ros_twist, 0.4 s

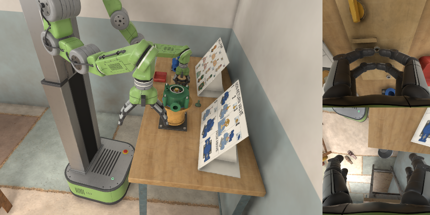R 445 -359 307, 0 -1 -100, 96 28 0, 126, tips 18 -82 142, 18 82 142, -18 82 142, -18 -82 142. L 493 408 13, 0 11 -99, -100 -6 0, 7, tips 18 12 130, 18 -11 130, -18 -6 130, -18 6 130. Base. Camera 619 -922 836, -15 77 -62, 97 23 5

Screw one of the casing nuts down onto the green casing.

right_twist: {linear: {x: 0.000, y: 0.000, z: 0.000}, angular: {x: 0.00, y: 0.00, z: 0.00}}
right_gripper: {position: 0.126}
right_thumb: {thumb_x: 0.000, thumb_y: 0.000, thumb_z: 0.000}
right_index: {index_x: 0.000, index_y: 0.000, index_z: 0.000}
right_middle: {middle_x: 0.000, middle_y: 0.000, middle_z: 0.000}
right_ring: {ring_x: 0.000, ring_y: 0.000, ring_z: 0.000}
left_twist: {linear: {x: -0.009, y: -0.050, z: 0.082}, angular: {x: 0.00, y: 0.00, z: 0.00}}
left_gripper: {position: 0.000}
left_thumb: {thumb_x: 0.000, thumb_y: 0.000, thumb_z: 0.000}
left_index: {index_x: 0.000, index_y: 0.000, index_z: 0.000}
left_middle: {middle_x: 0.000, middle_y: 0.000, middle_z: 0.000}
left_ring: {ring_x: 0.000, ring_y: 0.000, ring_z: 0.000}
cmd_vel: {linear: {x: 0.000, y: 0.000}, angular: {z: 0.000}}
